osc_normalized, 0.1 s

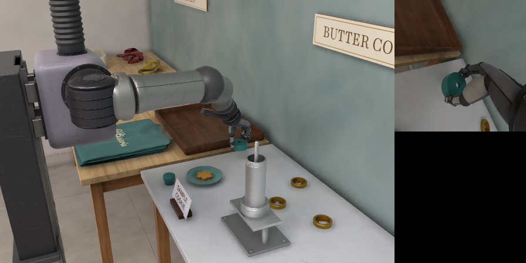R 569 170 874, 0 0 -100, 92 39 0, 52, tips 13 7 105, 21 71 105, 5 72 105, -9 36 47. Base. Camera -6 -982 1488, 31 86 -40, 93 -36 -3

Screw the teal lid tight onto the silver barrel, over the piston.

[-0.032, -0.093, 0.111, -0.001, -0.002, -0.042, 0.08, 0.000, 0.000, 0.000, 0.000, 0.000, 0.000, 0.000, 0.000, 0.000, 0.000, 0.000, 0.000, 0.000, 0.000, 0.000]
